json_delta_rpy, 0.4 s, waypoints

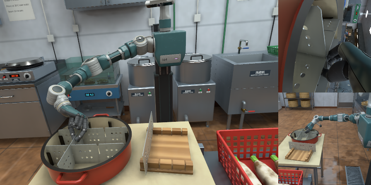R 635 -474 86, 74 -2 -67, 3 100 1, 0, tips 15 41 124, 24 53 125, 6 53 125, -10 43 56, -22 42 51. Camera 1218 -209 495, -93 0 -37, 4 100 -8

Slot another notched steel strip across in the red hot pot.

{"arm": {"position": {"x": 0.0, "y": -0.1, "z": -1.7}, "rotation": {"roll": -0.1, "pitch": 0.1, "yaw": 0.0}, "grip": 0.02, "thumb": {"thumb_x": 0.0, "thumb_y": -3.1, "thumb_z": -0.1}, "index": {"index_x": -0.1, "index_y": 2.9, "index_z": 0.1}, "middle": {"middle_x": 0.1, "middle_y": 2.1, "middle_z": -0.1}, "ring": {"ring_x": -0.1, "ring_y": 0.3, "ring_z": -0.1}, "little": {"little_x": 0.7, "little_y": -0.9, "little_z": 0.6}}}
